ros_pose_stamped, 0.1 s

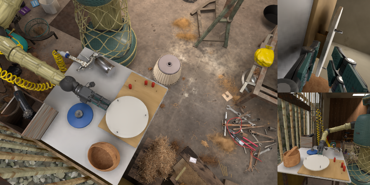R 871 101 50, 47 86 -20, 9 18 98, 27. Base. Camera 1184 279 1054, -35 1 -94, 2 100 0
pose: {position: {x: 0.8715, y: 0.1013, z: 0.0495}, orientation: {x: 0.190, y: 0.750, z: 0.613, w: 0.158}}
gripper: {position: 0.0268}
base: {forward: 0.0000, left: 0.0000, turn_left: 0.000}

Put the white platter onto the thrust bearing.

pose: {position: {x: 0.8830, y: 0.1215, z: 0.0440}, orientation: {x: 0.194, y: 0.743, z: 0.619, w: 0.164}}
base: {forward: -0.0001, left: 0.0000, turn_left: 0.000}
